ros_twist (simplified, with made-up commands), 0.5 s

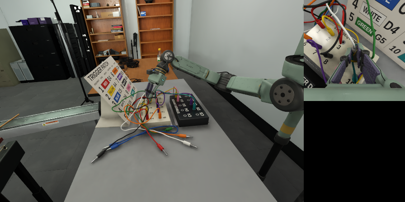R 776 -174 78, 37 51 -78, 81 -58 1, 13. Base. Camera 579 494 447, 22 -84 -49, -97 -22 -6

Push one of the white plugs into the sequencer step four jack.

twist: {linear: {x: 0.000, y: -0.001, z: -0.003}, angular: {x: 0.00, y: 0.00, z: 0.00}}
gripper: {position: 0.000}
cmd_vel: {linear: {x: 0.000, y: 0.000}, angular: {z: 0.000}}
